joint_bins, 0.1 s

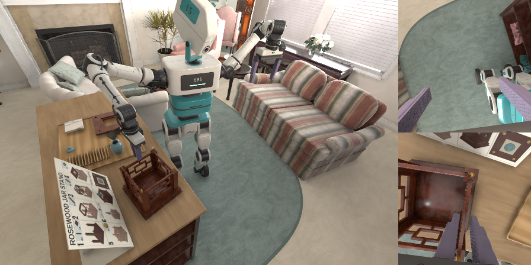R joints -28 123 18 104 116 -71 90, 418 -405 1011, 0 1 -100, -92 -38 0, 20. L joints 8 136 24 104 -36 102 -152, 298 324 1267, 0 0 -100, 0 -100 0, 128. Torso joints 391. Base. Camera 1061 -381 1716, -68 31 -67, 36 93 6

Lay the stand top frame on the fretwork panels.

129 128 128 128 128 127 128 40 128 128 128 128 128 128 128 255 128 128 128 128
